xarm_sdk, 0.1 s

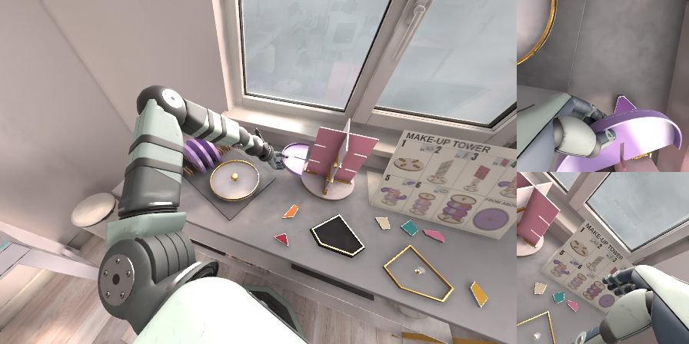R 463 -248 388, 0 0 -100, 100 0 0, 81, tips 13 -10 103, 18 89 104, 3 90 105, -11 90 102. L 615 237 99, 84 -52 -18, 17 -6 98, 0, tips 14 -39 102, 18 -51 104, 3 -52 105, -11 -54 103. Base. Head 34 50. Camera 118 43 622, 53 36 -77, 56 -83 0
right.set_servo_cartesian([463.2, -248.0, 388.1, -179.9, 0.0, 90.0])
right.set_gripper_position(850)
right.move_thumb(12.6, -10.3, 103.3)
right.move_index(17.7, 89.0, 104.3)
right.move_middle(3.3, 89.6, 105.3)
right.move_ring(-10.5, 89.9, 102.2)
left.set_servo_cartesian([614.6, 236.8, 99.4, 100.3, 2.2, 58.6])
left.set_gripper_position(0)
left.move_thumb(13.5, -39.5, 101.9)
left.move_index(17.8, -50.8, 103.7)
left.move_middle(3.3, -52.2, 105.4)
left.move_ring(-10.7, -53.5, 102.6)
base.move(0.0, 0.0, 0.0)
head.move(34.3, 50.0)

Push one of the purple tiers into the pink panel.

right.set_servo_cartesian([463.2, -247.6, 388.1, -179.9, 0.0, 90.0])
left.set_servo_cartesian([617.6, 238.6, 100.5, 96.9, 2.6, 57.9])
left.move_thumb(16.4, -53.3, 94.9)
left.move_index(17.2, -42.6, 100.5)
left.move_middle(3.4, -50.1, 105.7)
left.move_ring(-10.6, -52.7, 101.7)
base.move(0.0, 0.1, 0.0)
